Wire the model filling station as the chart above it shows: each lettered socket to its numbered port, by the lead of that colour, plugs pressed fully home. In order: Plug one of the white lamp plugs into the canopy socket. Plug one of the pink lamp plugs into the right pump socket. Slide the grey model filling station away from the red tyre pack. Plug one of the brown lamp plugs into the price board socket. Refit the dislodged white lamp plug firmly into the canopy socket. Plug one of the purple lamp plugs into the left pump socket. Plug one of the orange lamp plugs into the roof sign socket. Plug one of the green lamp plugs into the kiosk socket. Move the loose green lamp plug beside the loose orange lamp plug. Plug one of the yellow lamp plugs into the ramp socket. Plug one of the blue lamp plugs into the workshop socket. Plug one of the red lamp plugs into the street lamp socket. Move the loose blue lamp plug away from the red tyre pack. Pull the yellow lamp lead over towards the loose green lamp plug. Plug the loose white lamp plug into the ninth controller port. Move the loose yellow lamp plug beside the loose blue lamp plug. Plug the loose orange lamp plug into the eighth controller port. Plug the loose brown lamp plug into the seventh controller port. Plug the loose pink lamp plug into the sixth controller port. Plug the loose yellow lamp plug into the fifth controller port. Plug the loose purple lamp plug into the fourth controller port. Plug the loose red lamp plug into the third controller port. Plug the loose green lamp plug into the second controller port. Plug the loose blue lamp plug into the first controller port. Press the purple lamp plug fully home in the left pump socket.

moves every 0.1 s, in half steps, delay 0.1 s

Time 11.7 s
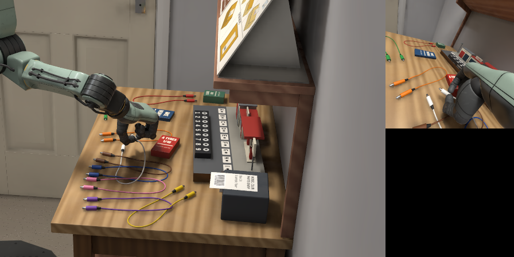C526 R470705650501598521580486559000t522541629i525565631m508554579r487550570e378651664

R489410424472528489500t501506497i501494497
R487414424464538489500t501507497m500500498
R489420430458544491500i501493496
R493430438458546493500r500500499
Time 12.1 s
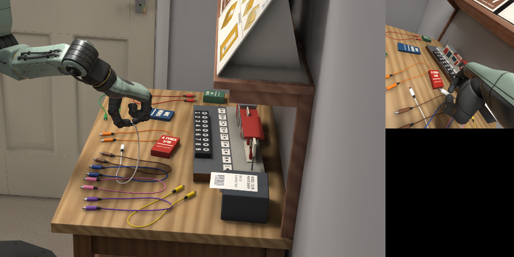C526 R468683630512599496591490540000t522541628i525564631m508554577r487551568e370652669

R495438446458546495500m500501499
R497448456462542499500t501508496
R499454464466540501500
R499458468466538503500
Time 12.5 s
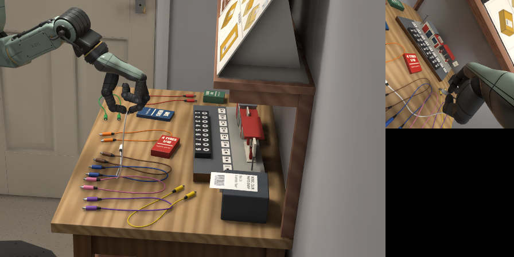C526 R467670618508593464599495509000t522541628i525564631m508554576r487551567e366651672

R501458470468536505500
R503458472470536507500
R503456472470538509500
R503448470470542513500
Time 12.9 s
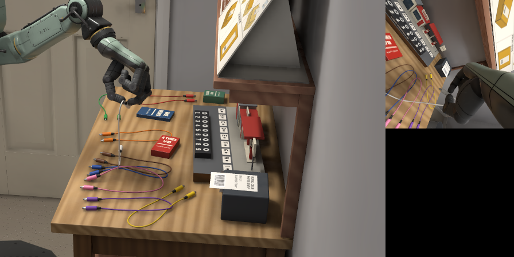C526 R467661611494584446599498485000t522541628i525565631m508554576r487551567e369652670

R505440470470542515500
R506426476476536512500
R504412486484526510500
R498410510490512506500
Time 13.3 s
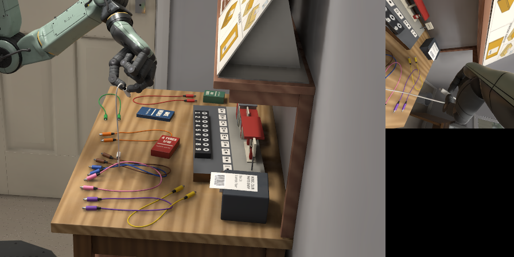C526 R466647604470571436590500457000t522541628i525564631m508554576r487551567e384651666

R491416536496498502500
R487434564498490502500
R485452582500486502500
R486470592500482502500
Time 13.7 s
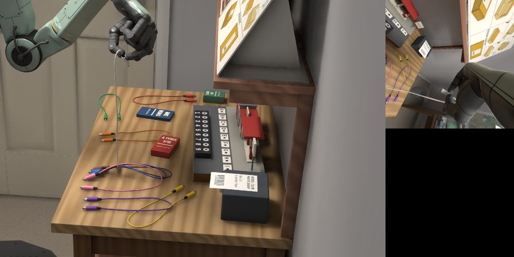C526 R464630611468567433590500456000t522541628i525565631m508554576r487551567e395649666

R486484596500480502500
R486494596500480502500
R486500596500478502500
R490510598502478502500
